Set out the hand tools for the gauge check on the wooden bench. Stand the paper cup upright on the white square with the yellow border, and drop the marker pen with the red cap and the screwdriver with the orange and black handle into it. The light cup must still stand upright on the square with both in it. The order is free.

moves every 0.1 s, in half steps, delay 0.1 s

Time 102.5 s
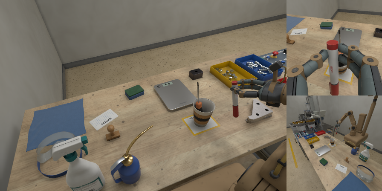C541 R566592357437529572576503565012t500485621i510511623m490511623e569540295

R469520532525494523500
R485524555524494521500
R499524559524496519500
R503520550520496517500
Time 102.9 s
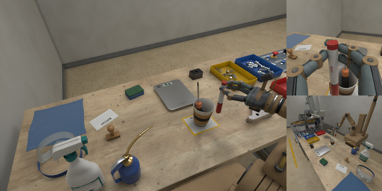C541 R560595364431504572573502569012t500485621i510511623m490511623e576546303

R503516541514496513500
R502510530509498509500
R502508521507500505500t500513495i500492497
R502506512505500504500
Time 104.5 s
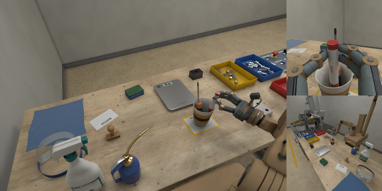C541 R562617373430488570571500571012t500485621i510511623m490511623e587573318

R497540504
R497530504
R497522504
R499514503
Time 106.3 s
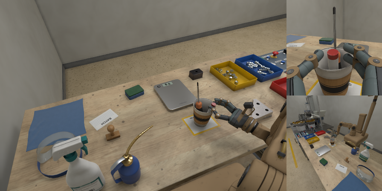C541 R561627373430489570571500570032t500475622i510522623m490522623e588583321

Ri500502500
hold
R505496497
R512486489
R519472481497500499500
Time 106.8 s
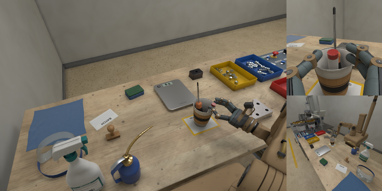C541 R561626373430489571571500570036t500474622i510524623m490525623e588583321

R526460476495500494500
R526452473489500488500
R526446473485500485500
R522448477484500486500
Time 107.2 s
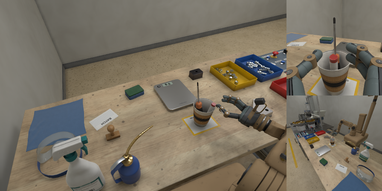C541 R566618368430496571571500570036t500474622i510524623m490525623e590572314

R519454484486498487500
R512464489490498489500
R508476494493500495500
R505486497496500497500
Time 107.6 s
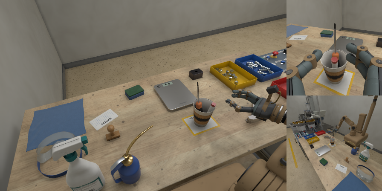C541 R571608363430511571571500570036t500474622i510524623m490525623e586558307

hold
hold
hold
hold
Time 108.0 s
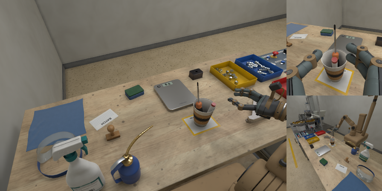C541 R571607363430513571571500570036t500474622i510524623m490525623e585556306

hold
hold
hold
hold
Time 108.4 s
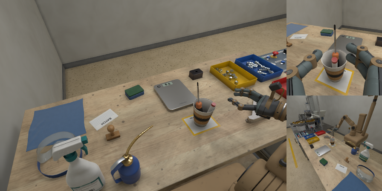C541 R571607363430513571571500570036t500474622i510524623m490525623e586556306

hold
hold
hold
hold
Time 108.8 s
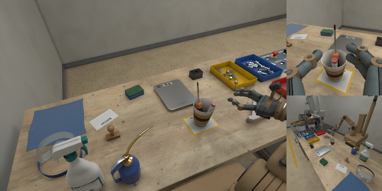C541 R571607363430513571571500570036t500474622i510524623m490525623e586556306

done
